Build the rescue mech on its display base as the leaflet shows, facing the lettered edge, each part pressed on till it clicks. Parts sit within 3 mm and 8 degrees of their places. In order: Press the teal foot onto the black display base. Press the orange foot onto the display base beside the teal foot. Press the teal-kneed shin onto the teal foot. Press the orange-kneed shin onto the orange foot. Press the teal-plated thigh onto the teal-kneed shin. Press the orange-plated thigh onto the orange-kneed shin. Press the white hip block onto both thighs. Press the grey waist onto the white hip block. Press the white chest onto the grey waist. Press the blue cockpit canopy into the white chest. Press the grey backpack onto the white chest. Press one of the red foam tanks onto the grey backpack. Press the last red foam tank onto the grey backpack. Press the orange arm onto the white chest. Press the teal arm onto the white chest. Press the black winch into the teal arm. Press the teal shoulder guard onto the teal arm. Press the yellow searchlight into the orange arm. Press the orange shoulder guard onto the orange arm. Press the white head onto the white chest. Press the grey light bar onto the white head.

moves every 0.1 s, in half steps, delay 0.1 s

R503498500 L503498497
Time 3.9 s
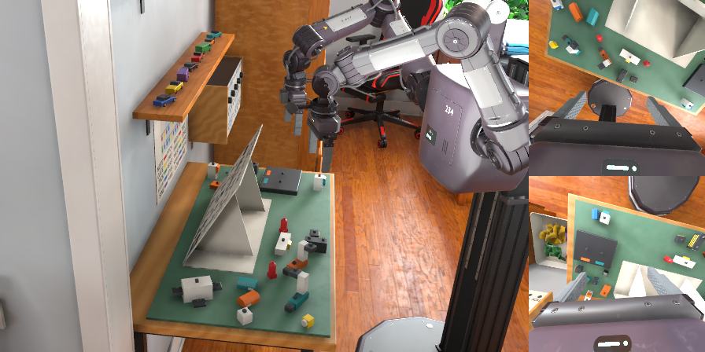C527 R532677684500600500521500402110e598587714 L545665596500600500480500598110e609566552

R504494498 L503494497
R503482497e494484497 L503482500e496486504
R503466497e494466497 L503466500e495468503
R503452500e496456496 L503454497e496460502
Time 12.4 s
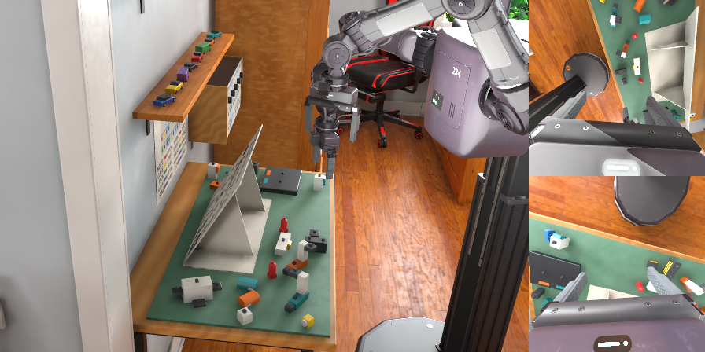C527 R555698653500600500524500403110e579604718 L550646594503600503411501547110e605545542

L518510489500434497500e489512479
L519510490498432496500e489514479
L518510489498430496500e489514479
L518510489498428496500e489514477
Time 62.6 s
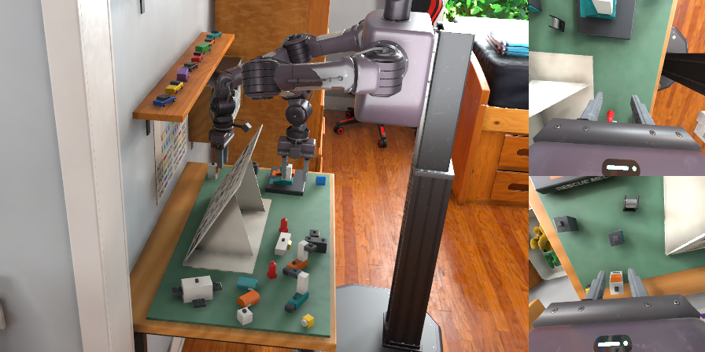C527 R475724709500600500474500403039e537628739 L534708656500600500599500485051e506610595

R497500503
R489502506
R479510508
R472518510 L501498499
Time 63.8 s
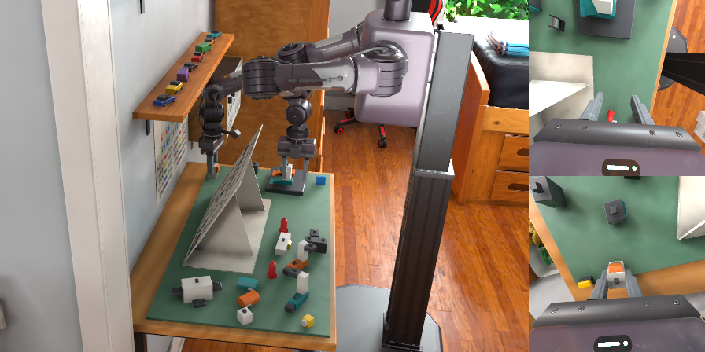C527 R466732712500600500474500403028e533631720 L534708656500600500599500485051e506610595

hold
hold
hold
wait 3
R508486500
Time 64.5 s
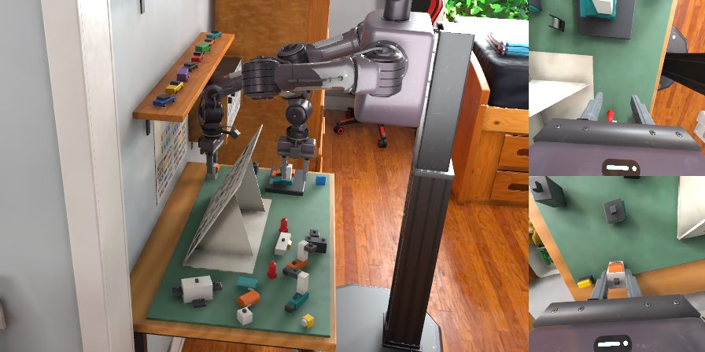C527 R466732712500600500474501403027e533631719 L534708656500600500599500485051e506610595

R510476501
R517478505499494501500
R525486509500486500500
R538494515500472500500
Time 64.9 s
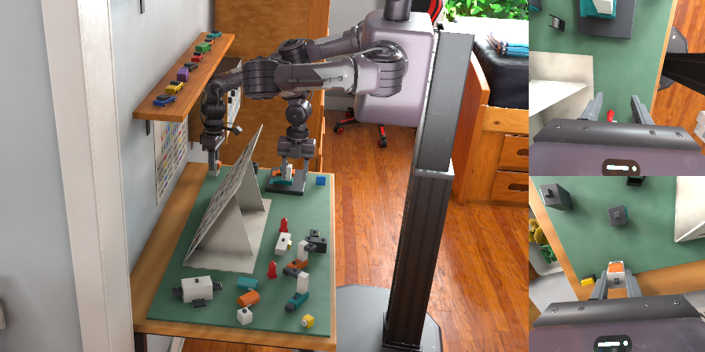C527 R468728713500600501477500403027e534630727 L534708656500600500599500485051e506610595

R552502517500458500500
R563500516499442499500e525486571
R564492512499430499500e523478561
R561480507500426500500e521474554
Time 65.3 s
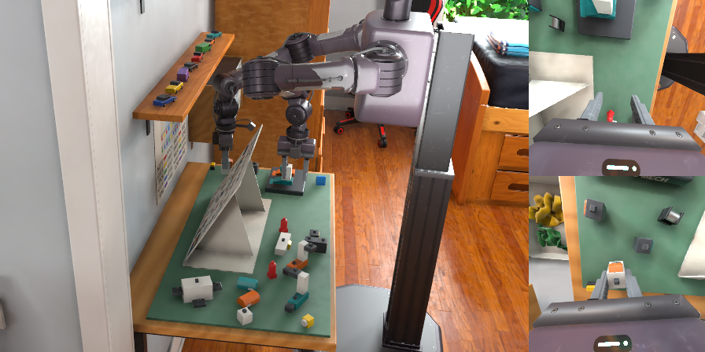C527 R479728717500600500514500401027e539628743 L534708656500600500599500485051e506610595

R555474501500424500500
R552468499501424499500
R549464496501424499500
R548462495500422497500
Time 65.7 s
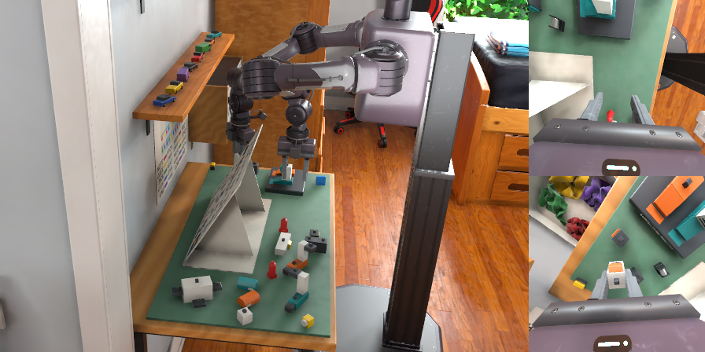C527 R491722717499600500567501425027e544622755 L534708656500600500599500485051e506610595

R548462495500422497500e511462523
R548462492500422500500e511464521
R548464492500424500500e514470521
R549466493500424500500e514472518
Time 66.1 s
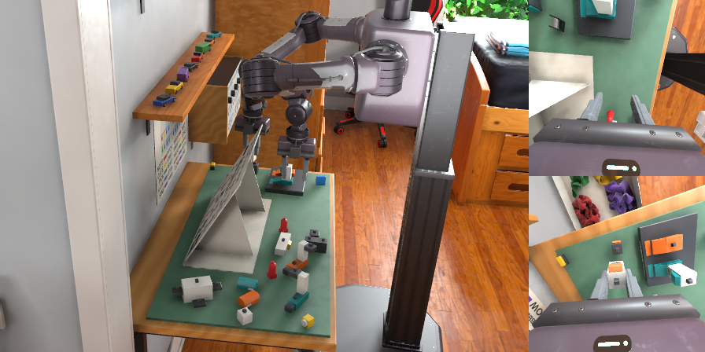C527 R501714716500600500597500476027e548614762 L534708656500600500599500485051e506610595

R551468492500422500500e515468519
R552474493500422500500
R556480494501422499500
R558484496501424499500
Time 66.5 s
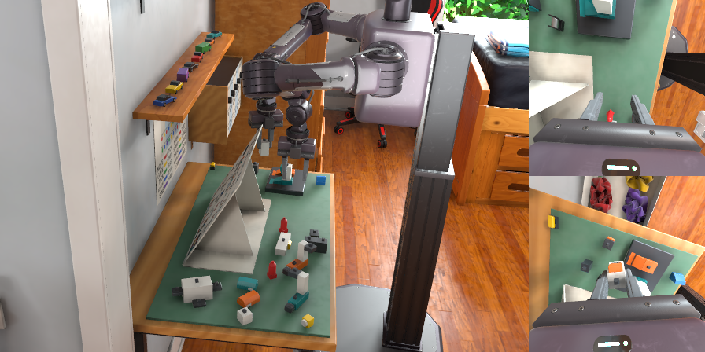C527 R512708715499600500594501535027e552607767 L534708656500600500599500485051e506610595

R561494495501424499500
R562504497500424500500
R561514498500424500500e513496512
R552524499499432499500e505498507
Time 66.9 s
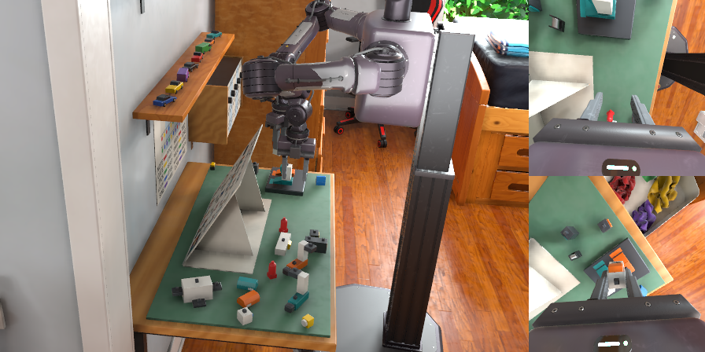C527 R525708714500600500559500581027e557605771 L534708656500600500599500485051e506610595

R542532498499440499500
R528534499500454500500
R517530499500468500500
R508524500500482500500
